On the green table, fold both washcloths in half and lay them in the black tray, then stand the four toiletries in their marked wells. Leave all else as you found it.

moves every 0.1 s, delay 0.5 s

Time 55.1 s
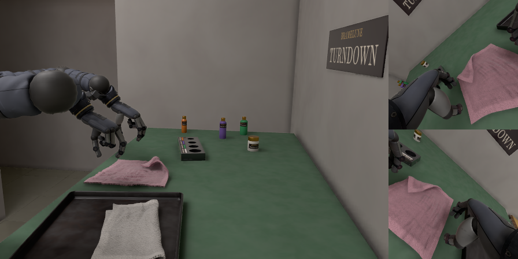C513 R431576508504600499599496489046t515516624i524577625m506578625r490540566l478539560e422521432 L438576560505600500401505511046t515484624i524422626m506422626r490459566l479461560e357526623

R499503502500498500500t500504500i500497500m500496500 L505503497500497500500t500496500i500505500m500505500
R497508506500497500500t500512500i500489500m500489500 L512507493500494500500t500488500i500512500m500512500
R495514510500495500500t500512500i500489500m500489500 L521513487500490500500t500488500i500513500m500513500
R494518514500492500500t500510500i500489500m500488500 L528518482500486500500t500489500i500512499m500512499
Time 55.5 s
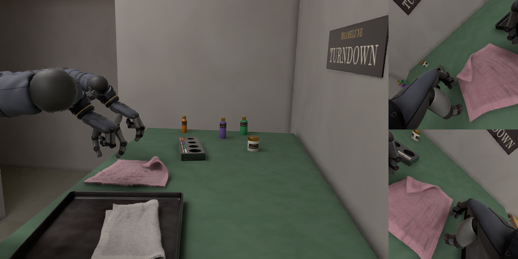C513 R431577508504600499599496488046t515516624i524577625m506578625r490540566l478539560e422521432 L437577560505600500401505511046t515484624i524422626m506422626r490459566l479461560e356526624

R492521516500491500500t500508500i500496500m500495500 L533521479500484500500t500492500m500506499
R492523516500491500500t500502500i500496500m500495500 L533521480500484500500t500498500i500503500m500503500
R493522513500493500500t500502500i500497500 L527519483500486500500t500498500e531508471
R495520510501495500500i500499500m500499500 L519517487500490500500t500498499i500501500m500502500r500500499l500500499e522506478
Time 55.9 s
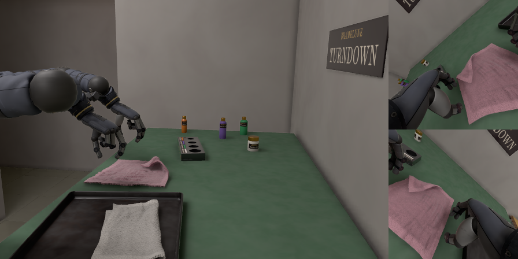C513 R431578509504600499599496491038t515520624i524573625m506573625r490540566l478539560e422521433 L439578559505600500400505507037t515480624i524428626m506428626r490459566l479461560e360527622

R497516506501497499500t500506499i500498500m500497499r500500498l501500498 L510515493500494499500t500498500i500501500m500501500r500501500l501500500e513505487
R498514502t499500500i500499500m500499500r500499500l501500500 L504513498t500497499i499502499m500502499
R499512500t500504499i500497499m500497499r500500499l500500499 L501512500t500500501i500499500m500499500
R500511500t500498500i500501500m500501500r500500501l500500501 L500511500i500499500m500499500
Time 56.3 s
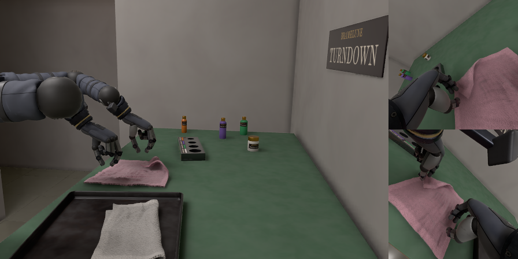C513 R428587515504600500600496503016t515531624i524563625m506563625r490540566l478539560e423526438 L453586551504600501401504485014t515468624i524439625m506439625r490459566l479461560e376531610

R500509500t501503500i500499500m500499500l500500499 L499509500r500499500
R500506499t501507498i499497499m500497499r500501498l500501498 L500505500
Rt501511497i499495498m500495498r500500497l501500497
Rt501509498i499496499r500500497l501500497 L500502500
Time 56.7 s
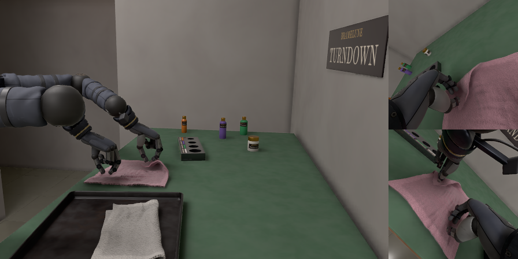C513 R426594518505600500600495508011t515534624i524561625m506560625r490540565l479539559e423530440 L458593547504600501403504475011t515466624i524440625m506440625r490460566l479461560e382533604

R501501500t500503499m500499500r500500497l501501498
Rt500499501i500500501r500500497l500500498
Rt499497501i501501501m500501501r500500497l500500498 Lt500501500
R501502500t499496501r500501498l500501498
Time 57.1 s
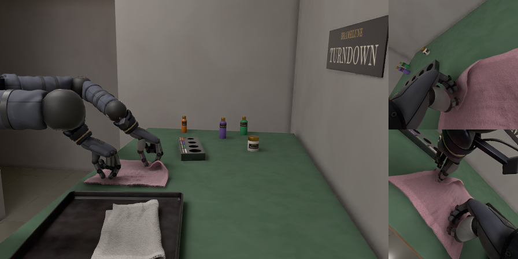C513 R426598518505600501600495508008t515536623i523559625m506558624r490540565l479539558e423532441 L458597547504600501403505475012t515466625i524439625m506439625r490460566l479461560e382535603

R500504500m500501501r500501500l500501500 Li500500501m500500501
Rt499496501r500501502l500500502
Lt500502500
Ri500502501r500500502l500499502
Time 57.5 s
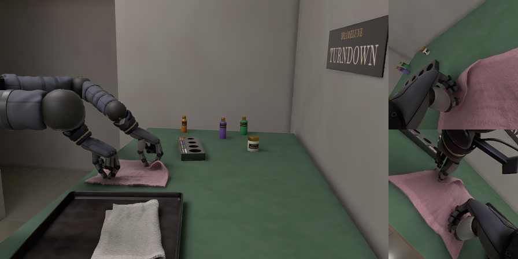C513 R426598518505600501600495508000t516541622i523556624m506556623r490540561l479540555e423532441 L458597547504600501403505475012t515466625i524439625m506439625r490460566l479461560e382535603

Rr500499502l500499502
Rt499495502m500502502
Rr499500502 L502501501
Rm500502501l501500501 L505502503i500500499
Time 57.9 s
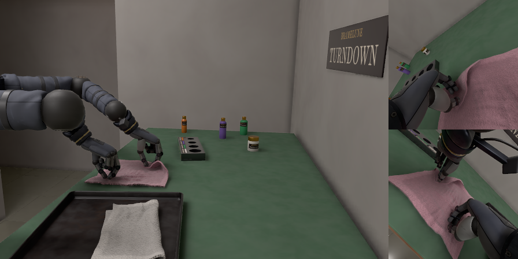C513 R426598518505600501600495508001t516540622i523556624m506555624r490541560l479541554e423533441 L458597547505600501403505475012t515466624i524439626m506439626r490460566l479461560e382535603

Rr500500501 L511502505
Rt500496501i501501500 L516502507m500499500
Rm500501501l500500501 L520502509t500499500
L522502510t500498500i501498501
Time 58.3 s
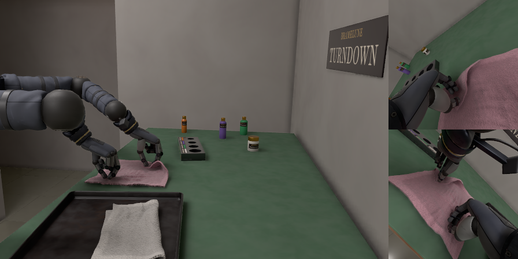C513 R426598518505600501600495508001t516540622i523556625m506555624r491540563l478539557e423533441 L458597547505600501403505475012t515467624i524440626m506440626r490460566l479461560e382535603

L523502510t500496499m501498500
L523502510m501497501
L523503510t500494499e507499491
Rr500500501 L523502511t500494499m500497501
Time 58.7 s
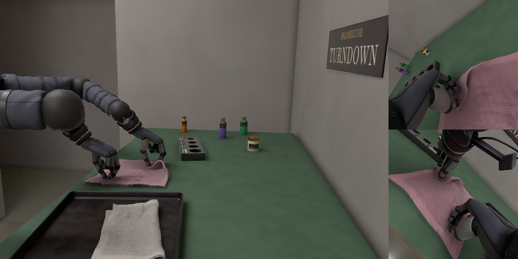C513 R426598518506600501600494508001t516540623i523557625m506556624r490541564l479539558e423533441 L462597549504600501403504475014t515470625i523441625m506441625r490460566l479461560e383536603

L523502511
L523503511t500493498i499500500m499500500
L522502510t500494499
L522501511t500492498m500502500
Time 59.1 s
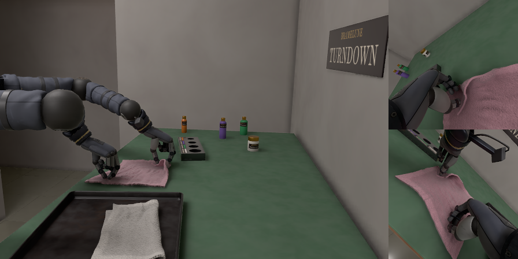C513 R426598518506600501600494508002t516540623i524558625m506555624r490540564l479539559e423533441 L471597552504600501403504475015t515470625i524440625m507440625r490460566l479461560e385537600

R500503500 L521497509m500501500
R500501500 L518491508
R500494500 L513482505t500501501
R499487499 L509475504t500504501e504487495
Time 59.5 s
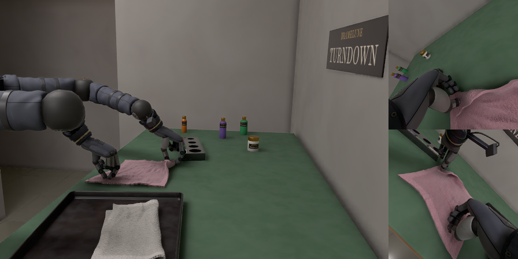C513 R426598518506600501600494508002t516540623i524558625m506555624r490540565l479539559e423533441 L480597556504600501403504475016t515470625i524439626m507438626r490460566l479461560e388537596

R499483500 L505477502e501487498
R499486500t500497500i500503500m500504500r500500501l500500501 L502484501e501492499
R500492500 L501492500e500496500
hold
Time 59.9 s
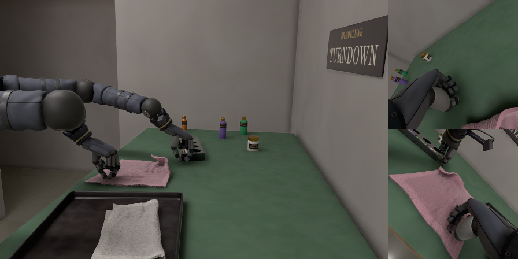C513 R426598518505600501600495508002t515539623i524557625m506555624r490540565l479539559e423533441 L488596560504600501403504475008t515463623i523439626m506439626r490460566l479461560e391537591

hold
hold
Rt500499501
hold
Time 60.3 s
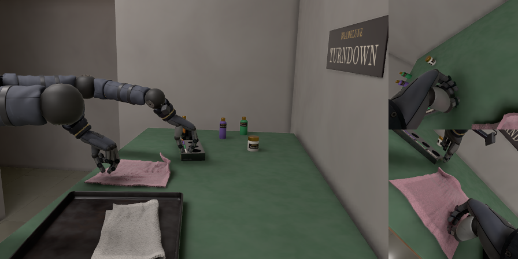C513 R426592518505600500600495508007t515536624i524558625m506557625r490540565l479539559e423529440 L491587561504600501403504475012t515466624i523439626m506439626r490460566l479461560e392533590

R500499500t500494500i500505500m500506500 L500500500t500505500i500496500m500496500
R500493500t500487500i500514501m500514500 L500496500t500513500i500488500m500488500
R500484500t500484500i500516501m500516500 L499491500t500517500i500484500m500484500
R500475499500501500500 L494485499500502500500
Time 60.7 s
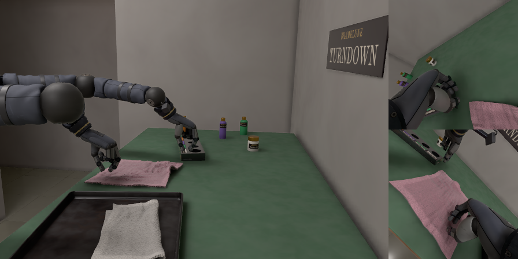C513 R426592518505600500600495508011t515534624i524560625m506560625r490540566l478539560e423528440 L491586561504600501403504475012t515467624i523439626m506439626r490460566l479461560e392532590

R501471497500502500500 L486483499500504500500
R502477496500504500500 L473485499500507500500t500502500
R504486494500506501500 L460491498500510500500
R505493493500508501500 L452495497500513501500e471493537
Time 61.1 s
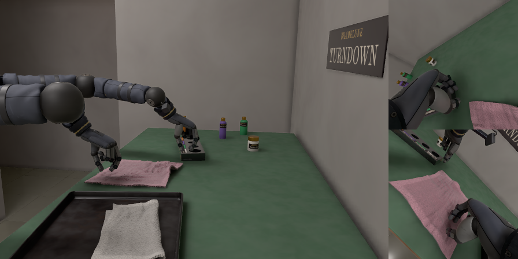C513 R426590518505600500600495508023t515528624i524566625m506566625r490540566l478539560e423528440 L491586561504600501403504475022t515472624i523434626m506435626r490460566l479461560e392532590

R506496492500509500500 L449497496500514501500
R506497491500509500500 L448497496500514501500
R505497491500509500500 L447498496500514501500
R505497492499509500500 L449498496499514501500
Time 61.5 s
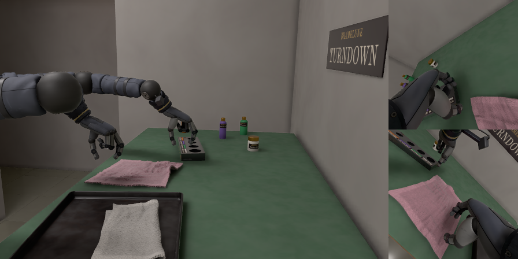C513 R427580517505600501600495505046t515516624i524577626m506577625r490540566l478539560e422522439 L485579561505600501402505481047t515484624i523422626m506423626r490460566l479461560e388529596

R505498493499508500500e499491501 L453498497499513501500e469498522
R504498495500506500500e498488501 L465499498500510501500
R502499496500504500500e498489501 L477499498500507501500
R501500498 L489500498
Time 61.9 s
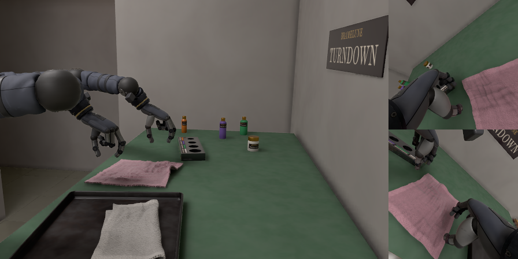C513 R429578514504600500600496492046t515516624i524577626m506577625r490540566l478539560e422521438 L464578559505600501400505500047t515484624i523422626m506423626r490460566l479461560e375528611

hold
L500500500
hold
hold
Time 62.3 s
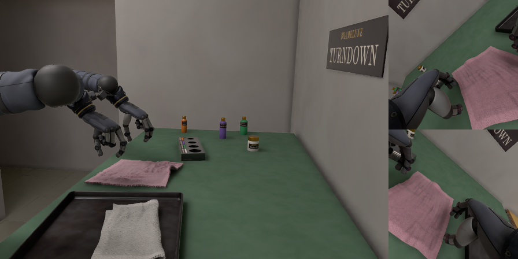C513 R431577511504600499598496481046t515516624i524577626m506577625r490540566l478539560e422518438 L445577558505600500402505518047t515484624i523422626m506423626r490460566l479461560e362527621

R503503499500499500500 L504503499500501500500
R508508498500498500500 L509508497
R514515496500497500500 L517515495500502500500
R519520495501496500500 L524520493500502499500
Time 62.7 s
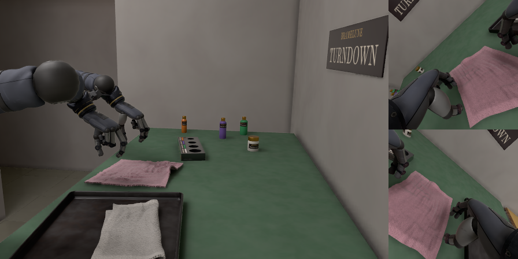C513 R431577510504600499598496479046t515516624i524577626m506577625r490540566l478539560e422517438 L442577558504600499402504521047t515484624i523422626m506423626r490460566l479461560e360527622

R521523495501495500500 L526523493500502499500
R520524495500496499500 L525524493
R514525496500497499500 L518525495500501500500
R509524498 L511525497e510508492
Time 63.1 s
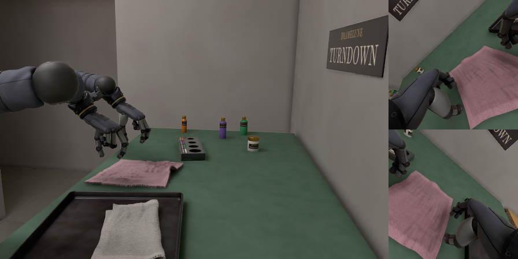C513 R433578510504600499598496481046t515516624i524577626m506577625r490540566l478539560e422517437 L443578557504600499402504522047t515484624i523422626m506423626r490460566l479461560e361528621

R504521499500499500500 L505521499
R501517500 L502516499
R500511500 L500511500
R499507500 L499507500
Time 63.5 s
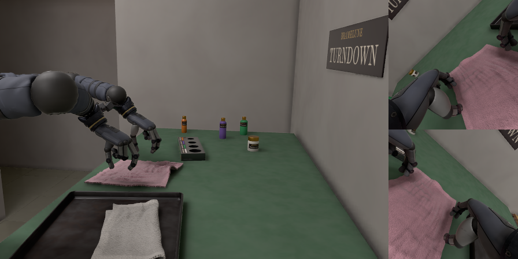C513 R441588508504600499599496487046t515516624i524577626m506577625r490540566l478539560e422523433 L454587554504600499403504524047t515484624i523422626m506423626r490460566l479461560e369533616

hold
hold
hold
Rt500505500i500494499m500495500 Lt501495501i500505500m500505500
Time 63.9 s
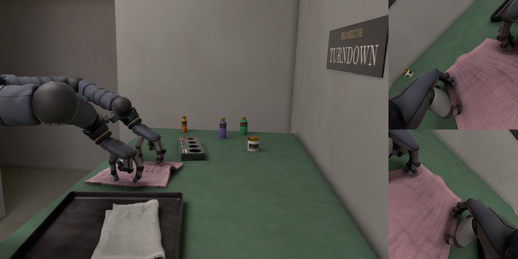C513 R444597507504600500599496489046t515516624i524577626m506577625r490540566l478539560e423528432 L457597553504600499403504525047t515484624i523422626m506423626r490460566l479461560e372536613

L500503501
Ri500494500m500495500 Lt501495500i500505500m500506500
Rt500505500i500496500m500495500 Lt501494500i500506500m500506500
Ri500496500m500495500 Lt501494500m500506500
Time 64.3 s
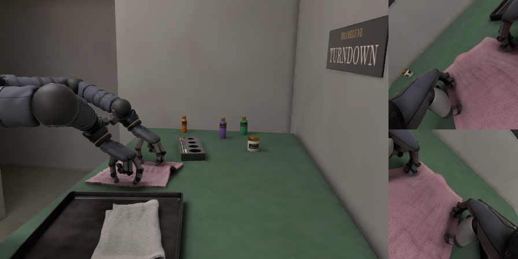C513 R444598507504600500599496489046t515517624i524577626m506578625r490540566l478539560e423529433 L457598553504600499403504525046t514484624i523422626m506422626r490460566l479461560e372537613

Rt500501500i500495500m500495500 Lt501499500i500506500m500506500
Ri500495500m500495500 Li500506500m500506500
Ri500495500m500495500 Li500506500m500506500
Rt500501500i500495500m500495500 Li500506500m500506500
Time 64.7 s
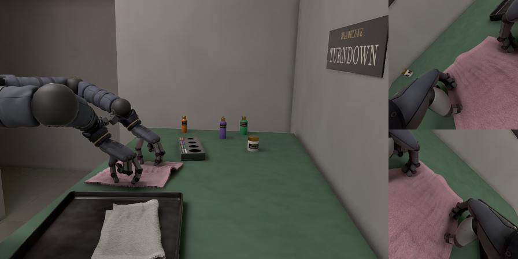C513 R443598508504600500599496489039t515518624i524572625m506573625r490540566l478539560e423529433 L457598553504600499403504525040t514482625i523427626m506427626r490460566l479461560e372537613

Ri500495500m500495500 Li500506500m500506500
Ri500495500m500495500 Li500507499m500506499
Ri500495500m500495500 Li500507499m500506499
Ri500494500m500494500 Li500506500m500506500
